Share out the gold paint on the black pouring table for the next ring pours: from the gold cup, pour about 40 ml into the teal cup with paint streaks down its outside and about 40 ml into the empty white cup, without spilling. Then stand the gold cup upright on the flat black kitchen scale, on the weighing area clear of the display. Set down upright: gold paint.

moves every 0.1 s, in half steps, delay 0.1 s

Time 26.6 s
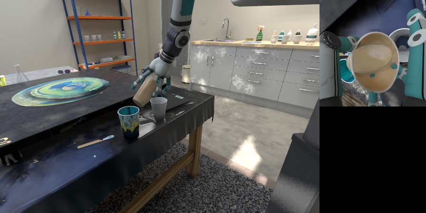C525 R490562432453587517569548446080t500452646i589471645m528539646r473540646l411471645e532418374

hold
hold
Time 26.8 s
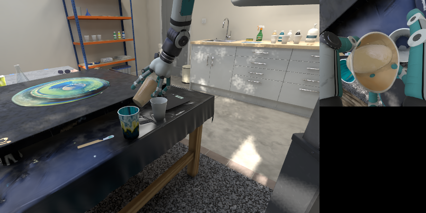C525 R490562433453587517569548446080t500452646i589471645m528539646r473540646l411471645e532418374

hold
hold
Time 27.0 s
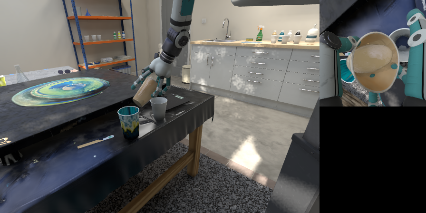C525 R490562432453587517569548446080t500452646i589471645m528539646r473540646l411471645e532418374

hold
hold
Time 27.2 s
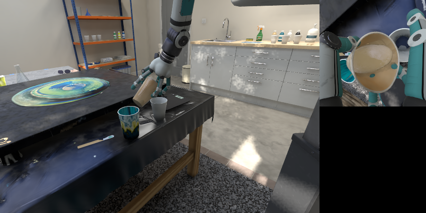C525 R490562432453587517569548446080t500452646i589471645m528539646r473540646l411471645e532418374

hold
hold
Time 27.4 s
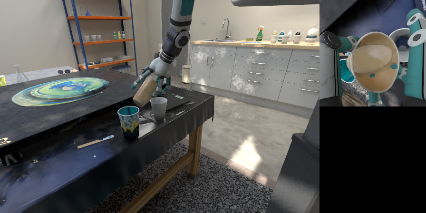C525 R490562432453587517569548446080t500452646i589471645m528539646r473540646l411471645e532418374

R502504501495500505500
R503510503488500511500
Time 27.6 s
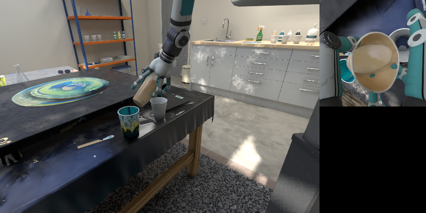C525 R490562432453587517569548446080t500452646i589471645m528539646r473540646l411471645e532418374

R505514503487500514500
R505512503488500511500
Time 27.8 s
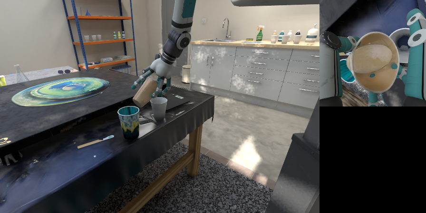C525 R490563433450585513567548444080t500452646i589471645m528539646r473540646l411471645e533421375

R506510500490500511500m486481493r512480493
R504504501490500511500
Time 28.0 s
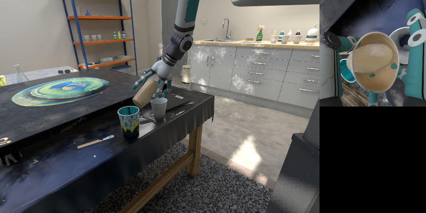C525 R491565433446584509565548442080t500452646i589471645m528539646r473540647l411471645e535424376

R504500499492500508500
R504496501493500506500
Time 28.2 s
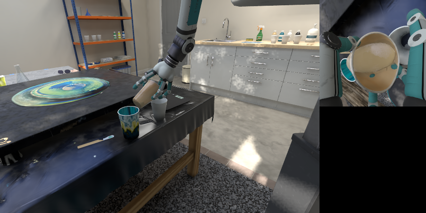C525 R491565434442581506563549439080t500452646i589471645m527539646r472539646l411471645e537428378

R502498500497500505500
R500496500499500504500
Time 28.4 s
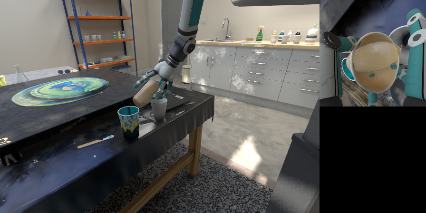C525 R491565434441581504562548439080t500452646i589471645m527539646r472539646l411471645e538428378

hold
hold
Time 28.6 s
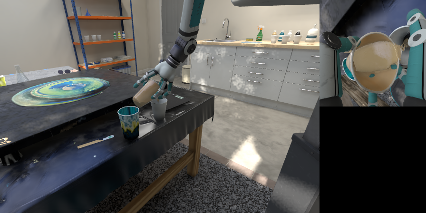C525 R491565434440580504562549438080t500452646i589471645m527539646r472539646l411471645e538429378

hold
hold
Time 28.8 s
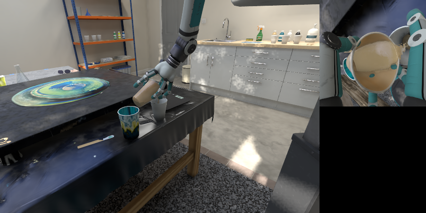C525 R491565434440580504561549438080t500452646i589471645m527539646r472539646l411471645e538429378

hold
R500498498
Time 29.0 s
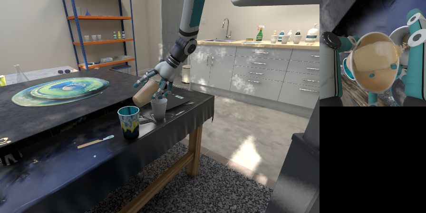C525 R491565434440580504561549438080t500452646i589471645m527539646r472539646l411471645e538429378

hold
hold
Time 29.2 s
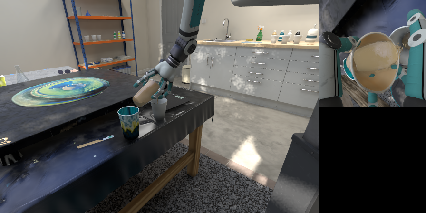C525 R491565434440580504561549438080t500452646i589471645m527539646r472539646l411471645e538429378

hold
hold
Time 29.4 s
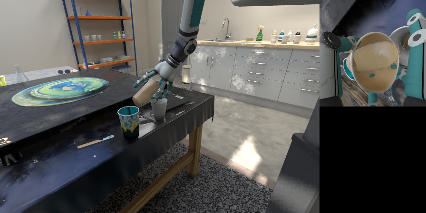C525 R491565434440580504561549438080t500452646i589471645m527539646r472539646l411471645e538429378

hold
hold
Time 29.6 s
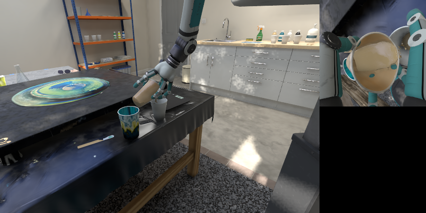C525 R491565434440580504561549438080t500452646i589471645m527539646r472539646l411471645e538429378

hold
hold
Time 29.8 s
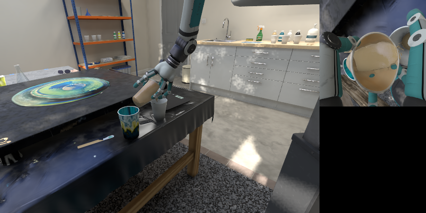C525 R491565434440580504561549438080t500452646i589471645m527539646r472539646l411471645e538429378

hold
hold
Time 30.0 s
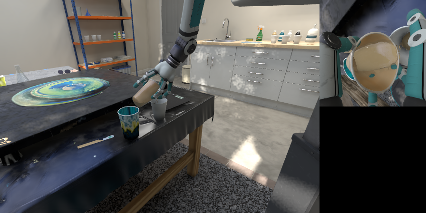C525 R491565434440580504561549438080t500452646i589471645m527539646r472539646l411471645e538429378

hold
hold
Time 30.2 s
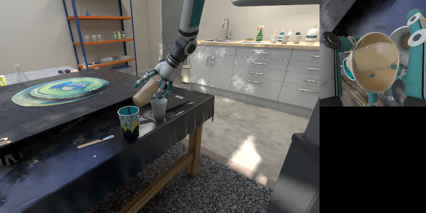C525 R491565434440580504561549438080t500452646i589471645m527539646r472539646l411471645e538429378

hold
hold
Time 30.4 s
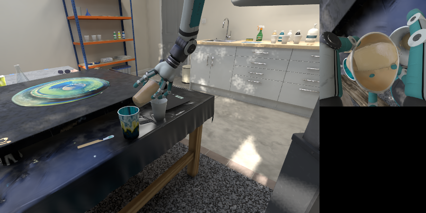C525 R491565434440580504561549438080t500452646i589471645m527539646r472539646l411471645e538429378

hold
hold
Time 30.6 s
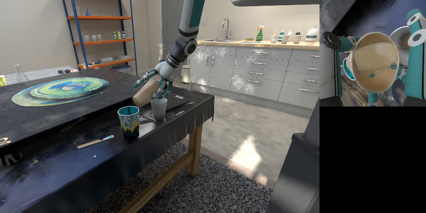C525 R491565434440580504561549438080t500452646i589471645m527539646r472539646l411471645e538429378

hold
hold
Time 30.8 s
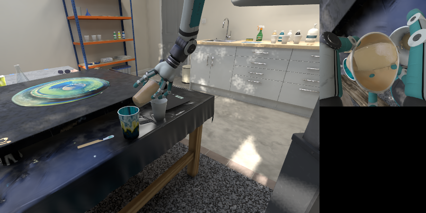C525 R491565434440580504561549438080t500452646i589471645m527539646r472539646l411471645e538429378

hold
hold
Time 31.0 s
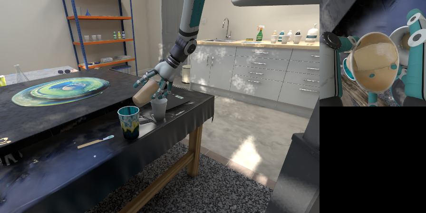C525 R491565434440580504561549438080t500452646i589471645m527539646r472539646l411471645e538429378

hold
hold
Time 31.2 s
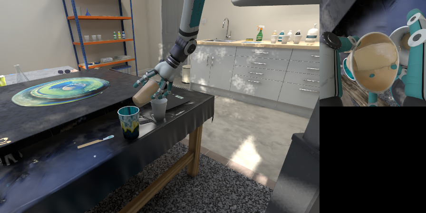C525 R491565434440580504561549438080t500452646i589471645m527539646r472539646l411471645e538429378

hold
R497498497505500495500
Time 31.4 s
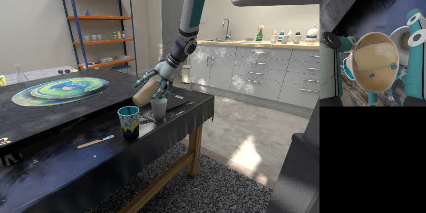C525 R491565434440580504561549438080t500452646i589471645m527539646r472539646l411471645e538429378

R495496495512500489500
R494484493515500484500
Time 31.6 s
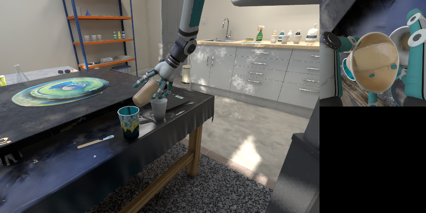C525 R491565434441581505562549439080t500452646i589471645m527539646r472539646l411471645e537428378

R495476489516500482500t500525492m487480494r514480493
R494478491518500481500
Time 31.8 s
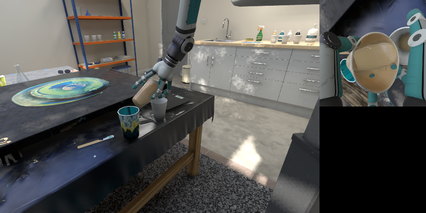C525 R490564433446584509565549442080t500452646i589471645m527539646r472539646l411471645e535424376

R494486493516500483500
R497492495511500487500
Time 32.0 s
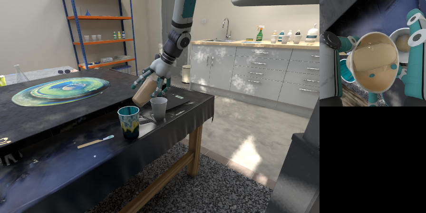C525 R490562433452586515568548445080t500452646i589471645m527539646r472539646l411471645e532419374

R499496494508500492500
hold
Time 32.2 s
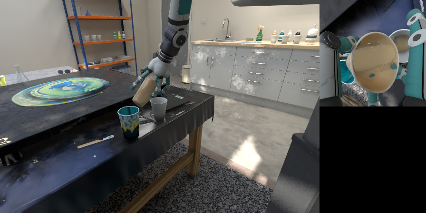C525 R489561433457588519571547447080t500452646i589471645m527539646r472539646l411471645e530417373

R501498498
hold
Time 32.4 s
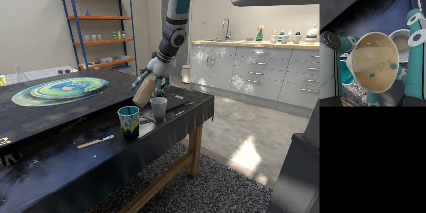C525 R489561432458588521572547448080t500452646i589471645m527539646r472539646l411471645e529416372

hold
hold
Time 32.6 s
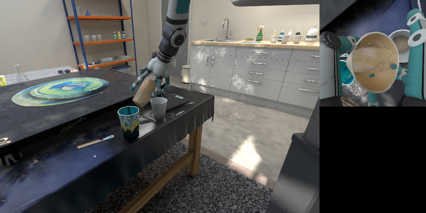C525 R489561432458588521572546448080t500452646i589471645m527539646r472539646l411471645e529416373

hold
hold
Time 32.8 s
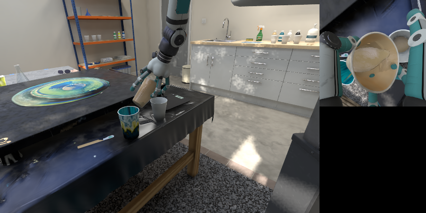C525 R489562432458588521572546448080t500452646i589471645m527539646r472539646l411471645e529416373

hold
hold
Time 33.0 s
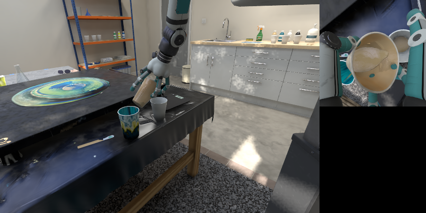C525 R489562432458588521572546448080t500452646i589471645m527539646r472539646l411471645e529416373

hold
hold
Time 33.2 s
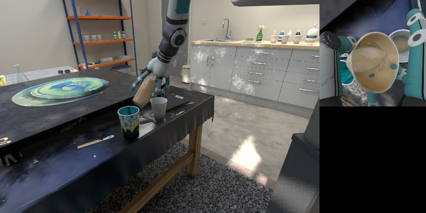C525 R489562432458588521572546448080t500452646i589471645m527539646r472539646l411471645e529416373

hold
hold
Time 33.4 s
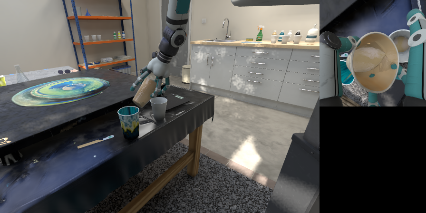C525 R489562432458588521572546448080t500452646i589471645m527539646r472539646l411471645e529416373

hold
hold
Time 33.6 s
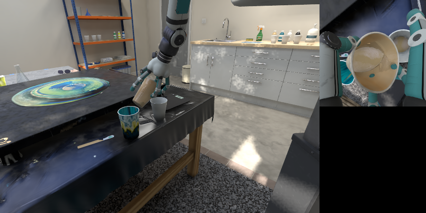C525 R489562432458588521572546448080t500452646i589471645m527539646r472539646l411471645e529416373

hold
R501488498
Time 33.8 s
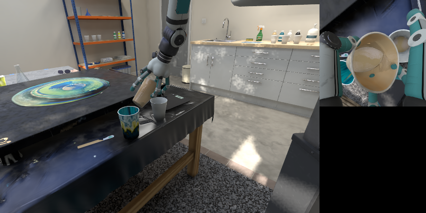C525 R489562432458588521572546448080t500452646i589471645m527539646r472539646l411471645e529416373

R502474500502498500500
R502458501504496499500
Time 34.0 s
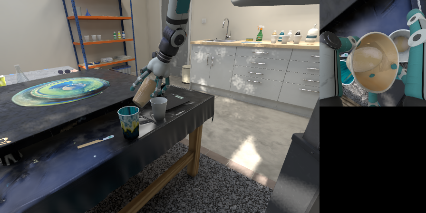C525 R489561432458588521572546448080t500452646i589471645m527539646r472539646l411471645e529416372

R505446505508492500500
R511440510514486499500
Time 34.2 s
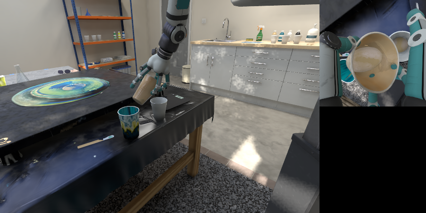C525 R490557433458588521573547450080t500452646i589471645m527539646r472539646l411471645e530412371

R515442517520482497500
R519448526524480496500
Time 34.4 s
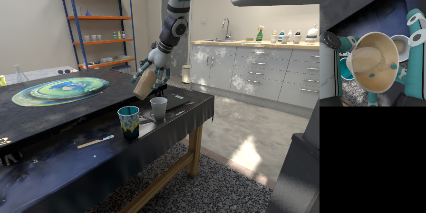C525 R491550434457587524575549456080t500452646i589471645m527539646r472539646l411471645e531408369

R522454538526478496500
R524462547527478493500
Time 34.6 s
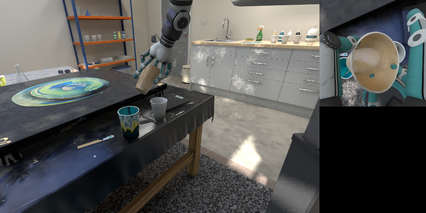C525 R493545437457586529579551467080t500452646i589471645m527539646r472539646l411471645e533404368

R526472555527480493500
R526484562527480493500
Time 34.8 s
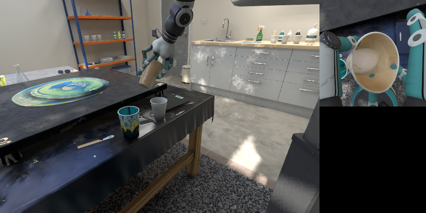C525 R495540443456583534583552479080t500452646i589471645m527539646r472539646l411471645e535403367

R527496567529480491500
R528508569529482491500
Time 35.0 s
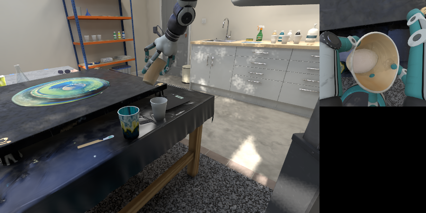C525 R498539450456581539585551491080t500452646i589471645m527539646r472539646l411471645e537404369

R528516569528482489500
R529528567528482489500
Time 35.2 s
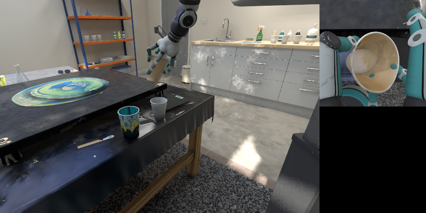C525 R501540458456578544588548502080t500452646i589471645m527539646r472539646l411471645e539408371

R529538565528482487500
R528548561528484487500
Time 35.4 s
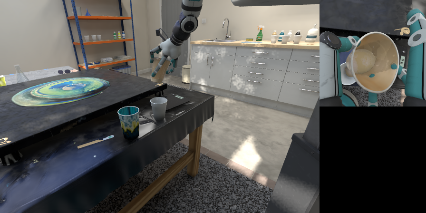C525 R504543466456575549589543514080t500452646i589471645m527539646r472539646l411471645e541414374

R524554556528484487500
R523562550527482485500
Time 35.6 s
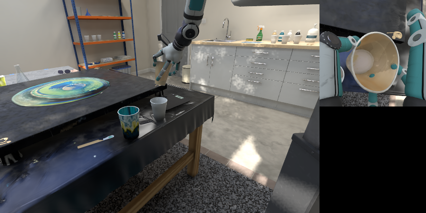C525 R507548473456573553590537524080t500452646i589471645m527539646r472539646l411471645e542422377

R521568544527484485500
R519574534523486486500
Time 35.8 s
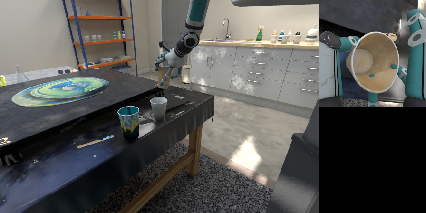C525 R510555479457570557590528533080t500452646i589471645m527539646r472539646l411471645e544431379

R515576527518490489500
R509566518511494493500
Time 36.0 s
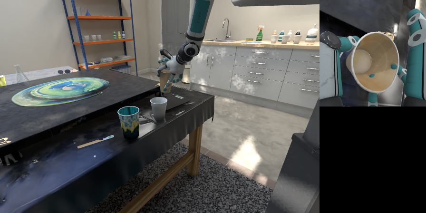C525 R512563483457567561589520541080t500452646i589471645m527539646r472539646l411471645e545442381

R504554509505498497500
R503540503
